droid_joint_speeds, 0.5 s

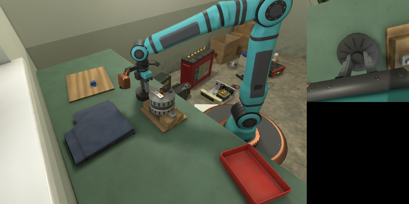R joints 59 3 108 0 69 -39, 372 -519 851, 0 0 -100, 34 94 0, 31. Base. Camera 959 -13 1391, -61 -47 -64, -57 82 -7

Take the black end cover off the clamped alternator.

[0.00, 0.00, -0.01, 0.00, 0.01, 0.00, 0.61, 0.000, 0.000, 0.000]
